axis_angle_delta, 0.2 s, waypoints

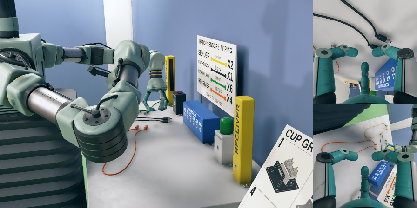R 331 -83 248, -13 77 -63, 76 48 43, 34, tips 0 -25 133, 22 12 133, -22 12 133. L 553 357 54, -4 -35 -93, 78 57 -25, 34, tips 0 25 132, 22 -12 133, -22 -12 133. Base. Camera 241 -1176 530, 19 94 -27, 98 -20 -3

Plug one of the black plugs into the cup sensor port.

right position: 0.0 0.1 0.0; gripper: 3.5; thumb: 0.0 -0.1 0.0; index: -0.2 -0.1 -0.1; middle: 0.2 -0.1 -0.1
left position: 2.7 1.2 0.1; rotation: 0.89 0.23 0.39 11.9; gripper: 3.5; thumb: 0.0 0.0 0.0; index: -0.1 0.0 0.0; middle: 0.1 0.0 0.0
base: 0.0 0.0 0.0
